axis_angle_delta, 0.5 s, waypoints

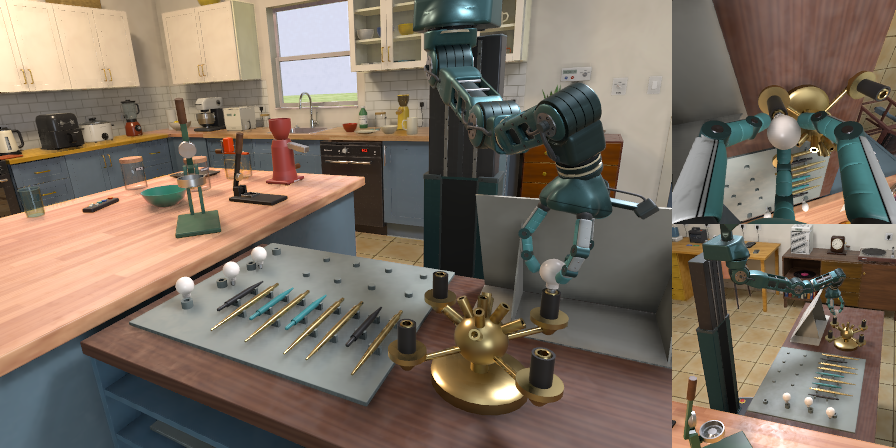R 569 310 178, 21 -14 -97, 79 -55 26, 39, tips 0 -27 153, 24 14 153, -25 14 153. Base. Camera 1280 328 481, -82 -48 -31, -49 87 -6

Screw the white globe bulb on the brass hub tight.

position: 0.3 0.0 -0.1; rotation: 0.00 0.00 -1.00 41.6; gripper: 2.2; thumb: 0.0 0.7 -0.3; index: -1.0 -0.5 -0.4; middle: 1.1 -0.7 -0.5
base: 0.0 0.0 0.0
